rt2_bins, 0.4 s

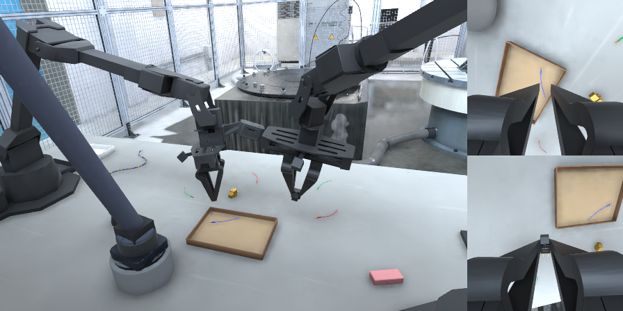R 224 -184 930, 6 19 -98, -18 97 17, 11. L 182 -25 901, -11 -15 -98, 84 52 -18, 14. Camera -251 -371 1240, 75 51 -42, 53 -84 -7

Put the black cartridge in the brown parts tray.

0 92 175 111 104 128 130 252 165 175 158 127 129 127 199
